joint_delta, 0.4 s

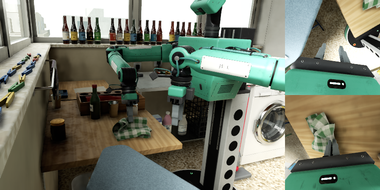R joints 86 25 -97 111 -97 66 -90, 492 24 48, 2 28 -96, -5 -96 -28, 3. L joints 98 73 -90 128 96 -94 7, 438 337 165, 1 -1 -100, -74 -67 0, 43. Torso joints 591. Camera 828 925 450, -38 -88 -28, -92 39 3

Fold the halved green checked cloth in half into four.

R476559493528478464471501 L503501492501497505500500 T503
